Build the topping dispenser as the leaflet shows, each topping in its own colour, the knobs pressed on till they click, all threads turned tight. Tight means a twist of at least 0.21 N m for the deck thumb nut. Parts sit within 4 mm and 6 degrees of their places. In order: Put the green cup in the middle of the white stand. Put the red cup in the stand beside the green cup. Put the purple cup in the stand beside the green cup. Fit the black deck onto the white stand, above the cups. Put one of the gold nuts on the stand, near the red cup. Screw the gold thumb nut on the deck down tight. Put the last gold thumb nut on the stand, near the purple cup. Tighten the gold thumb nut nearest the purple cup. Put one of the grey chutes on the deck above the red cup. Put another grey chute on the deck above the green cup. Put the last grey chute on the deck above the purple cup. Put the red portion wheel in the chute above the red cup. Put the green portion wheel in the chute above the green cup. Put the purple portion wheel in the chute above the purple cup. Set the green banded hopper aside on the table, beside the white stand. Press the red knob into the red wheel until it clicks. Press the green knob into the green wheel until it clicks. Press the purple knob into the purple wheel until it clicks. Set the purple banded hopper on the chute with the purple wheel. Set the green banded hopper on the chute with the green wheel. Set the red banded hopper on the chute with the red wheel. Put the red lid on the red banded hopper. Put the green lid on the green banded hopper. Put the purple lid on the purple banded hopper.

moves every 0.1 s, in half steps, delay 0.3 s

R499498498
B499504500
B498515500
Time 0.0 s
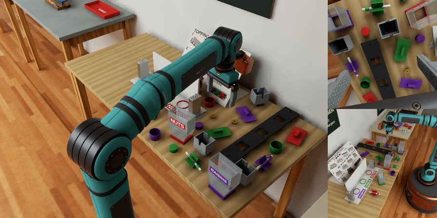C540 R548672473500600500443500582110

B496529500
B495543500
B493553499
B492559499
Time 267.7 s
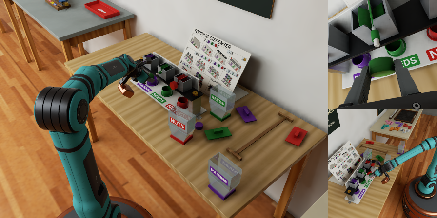C540 R476710569544568558558529423039

hold
R501496497
R504494498500498500500
R505494502
R508494502
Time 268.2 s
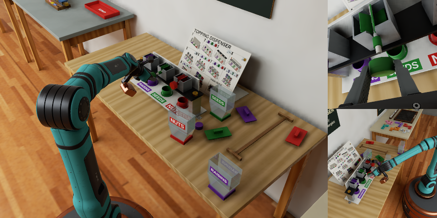C540 R479710571545568558558528423039

R510496506502500499500
R510496506
R510498506
R510498506
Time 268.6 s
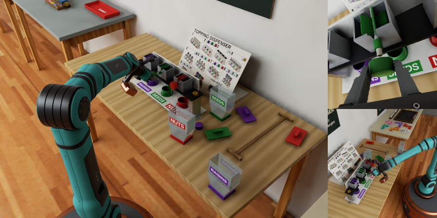C540 R480709572544568559558528424039

R510496506
R510496506
R509496504
R509496504
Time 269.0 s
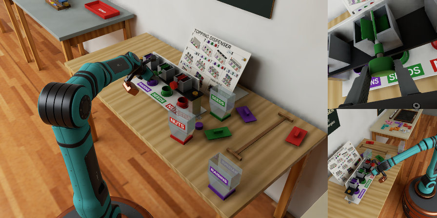C540 R482709573544567559558528424039

R510496506
R510496506
R510496506
R506496503
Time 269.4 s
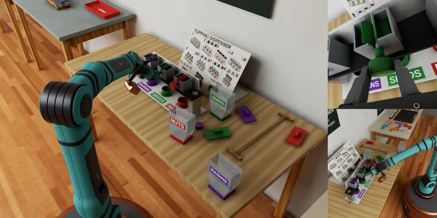C540 R484709574544567559558528424039

hold
R503498501
R501498497
R498498496
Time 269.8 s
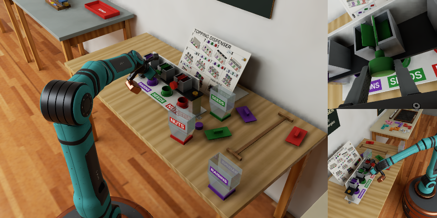C540 R485709575544568559558528424039

R497498495
R495496496
hold
hold
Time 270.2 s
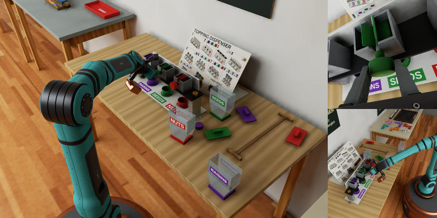C540 R485709575544568559558528424039

hold
R501496497500500500510
hold
hold
R499498498
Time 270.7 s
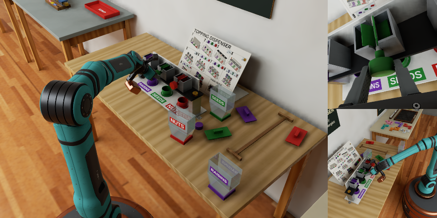C540 R484709575544568559558528424039

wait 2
R493486488
R485472476
R473452460501500502500
R470440446501500506500
